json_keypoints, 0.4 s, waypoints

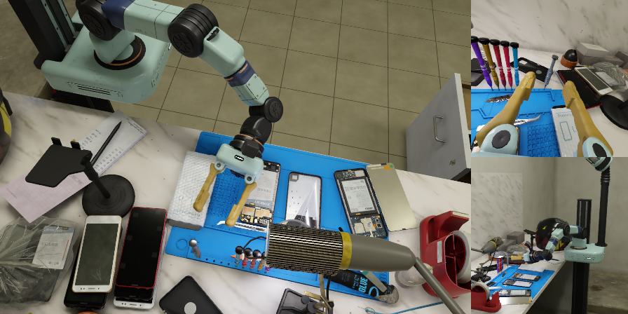R 365 -327 98, -24 -94 -23, -97 25 -4, 50. Camera 420 -546 719, -6 48 -88, 98 20 4
{"arm": {"points": [393.8, -214.0, 124.7, 398.7, -336.2, 98.9, 331.3, -318.5, 96.4]}}

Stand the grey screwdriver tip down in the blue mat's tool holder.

{"arm": {"points": [394.8, -209.4, 132.4, 399.0, -331.5, 106.2, 331.7, -313.4, 104.0]}}
